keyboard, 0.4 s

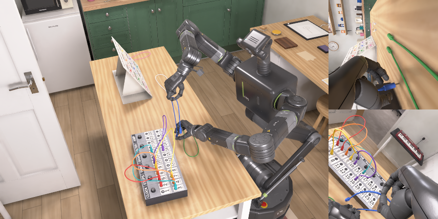R -7 925 1206, 0 100 0, -88 0 -48, 0, tips 17 40 107, 19 51 108, 7 45 63, -10 43 56, -22 42 51. L -5 1174 1224, -75 65 10, -4 11 -99, 24, tips 15 -27 124, 24 -67 125, 6 -67 125, -9 -40 66, -21 -39 60. Base. Camera 1213, -4 63 78, 100 6 0

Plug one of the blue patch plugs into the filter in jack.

L> x9 thumb 0 -5 0 index 0 5 0 middle 0 5 0
